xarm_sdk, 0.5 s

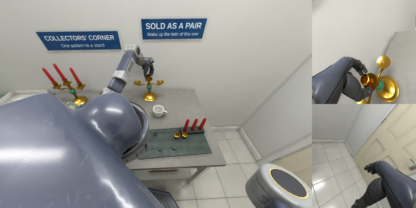R 398 -338 192, 0 0 -100, 100 0 0, 96, tips 15 -12 123, 21 106 124, 4 106 125, -13 107 122, -28 104 102. L 445 690 213, 0 0 -100, -91 -40 0, 40, tips 16 -19 124, 24 -74 125, 6 -75 125, -10 -41 62, -21 -39 57. Base. Head 55 46. Camera 79 68 664, 39 57 -72, 82 -57 0
right.set_servo_cartesian([398.3, -338.2, 192.4, -179.8, 0.0, 90.0])
right.set_gripper_position(850)
right.move_thumb(14.9, -12.0, 123.1)
right.move_index(21.1, 105.6, 124.2)
right.move_middle(3.9, 106.3, 125.3)
right.move_ring(-12.5, 106.7, 121.6)
right.move_little(-28.2, 104.3, 102.2)
left.set_servo_cartesian([445.4, 690.2, 213.1, 180.0, 0.1, -66.2])
left.set_gripper_position(358)
left.move_thumb(16.2, -19.3, 124.0)
left.move_index(24.1, -74.2, 125.4)
left.move_middle(6.2, -75.1, 125.0)
left.move_ring(-10.1, -41.0, 61.5)
left.move_little(-21.3, -39.4, 56.5)
base.move(0.0, 0.0, 0.0)
head.move(55.1, 46.1)

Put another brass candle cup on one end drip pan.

right.set_servo_cartesian([398.4, -338.4, 192.2, -179.9, 0.0, 90.0])
left.set_servo_cartesian([440.4, 650.1, 261.5, 180.0, 0.0, -54.6])
left.set_gripper_position(406)
left.move_thumb(14.8, -16.2, 124.0)
left.move_index(24.1, -77.6, 125.4)
left.move_middle(6.2, -77.7, 125.0)
left.move_ring(-10.1, -41.1, 65.2)
left.move_little(-21.4, -39.5, 58.4)
